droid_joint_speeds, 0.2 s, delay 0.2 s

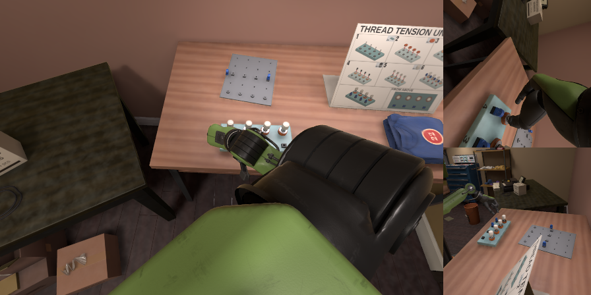R joints -26 25 139 -68 -30, 361 -280 95, 28 -59 -76, 82 55 -12, 17, tips 15 24 125, 15 70 126, 6 43 74, -10 40 66. Torso joints 744. Base. Head -40 62. Camera 99 -41 680, 36 -30 -88, -64 -77 0

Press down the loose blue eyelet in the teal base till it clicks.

[0.31, -0.15, -0.01, -0.49, 0.43, 0.82, 0.000, 0.000, 0.000, 0.000, 0.000, 0.000, 0.000, 0.000, 0.000, 0.000, 0.000, 0.000, 0.000, 0.000, 0.000, 0.00, 0.00, 0.00]
